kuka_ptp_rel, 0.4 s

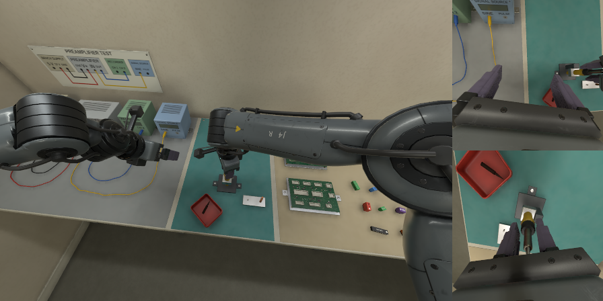R joints 118 -7 -129 79 -52 35 -116, 522 34 127, 0 0 -100, 91 41 0, 34. L joints 127 57 -116 124 -66 -5 -35, 511 248 233, 49 -10 -86, -20 -98 0, 94. Torso joints 470. Camera 232 8 664, 58 6 -81, 11 -99 0

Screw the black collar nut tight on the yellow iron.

R: PTP_REL {A1 0.10, A2 -0.04, A3 -0.08, A4 0.08, A5 0.13, A6 0.01, A7 -0.33}
R: GRIP(0.0)
